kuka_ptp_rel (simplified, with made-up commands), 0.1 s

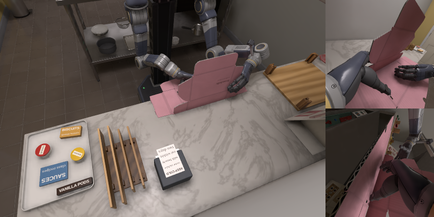R joints -3 12 -8 111 34 -60 -98, 535 -41 835, 88 2 -47, 0 100 4, 92, tips 15 -7 124, 21 101 125, 4 100 125, -12 101 122, -28 99 105. L joints 11 44 10 76 62 -98 -3, 561 133 907, -19 -79 -59, -92 36 -18, 96, tips 15 13 123, 21 -109 123, 4 -106 125, -13 -107 122, -28 -105 102. Torso joints 439. Base. Camera 1029 -406 1567, -52 20 -83, 33 94 3

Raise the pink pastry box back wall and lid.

R: GRIP(77.0)
L: PTP_REL {A1 0.67, A2 2.09, A3 -1.73, A4 -2.46, A5 -0.30, A6 -2.07, A7 -4.76}
